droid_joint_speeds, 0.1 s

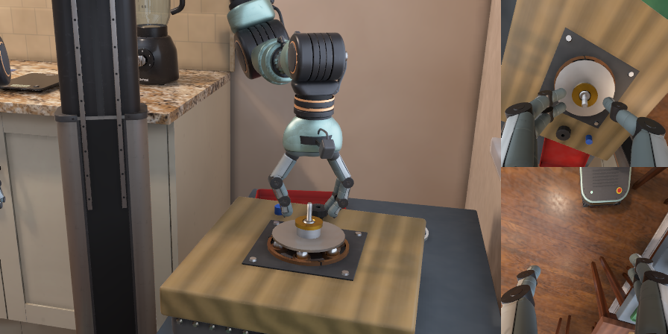R joints 13 -8 98 -8 -111 -91, 478 -197 206, 0 0 -100, 0 100 0, 126, tips 0 -75 146, 12 74 147, -12 74 147. L joints 17 16 84 16 -102 87, 508 347 174, 0 0 -100, -3 -100 0, 54, tips 0 36 146, 12 -35 147, -12 -35 146. Torso joints 886. Base. Camera 1406 94 561, -93 16 -33, 17 99 1

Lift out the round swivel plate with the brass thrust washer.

[0.00, 0.00, 0.00, 0.00, 0.00, 0.00, 0.00, 0.000, 0.000, 0.000, 0.000, 0.000, 0.000, 0.000, 0.000, 0.000, -0.02, -0.04, -0.20, -0.04, 0.22, -0.05, 0.57, 0.000, 0.000, 0.000, 0.000, 0.000, 0.000, 0.000, 0.000, 0.000, 0.000, 0.000, 0.000, 0.00]
